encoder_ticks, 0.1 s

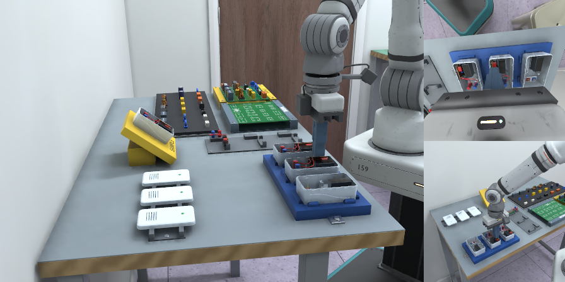R joints -1 9 124 0 47 -142, 456 8 889, -1 0 -100, 60 80 0, 0. Torso joints 377. Camera 1133 454 1200, -62 -70 -34, -74 67 -3
2035,2152,3456,2049,2588,428,0,377

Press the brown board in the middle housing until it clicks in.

2034,2157,3461,2049,2578,429,0,377
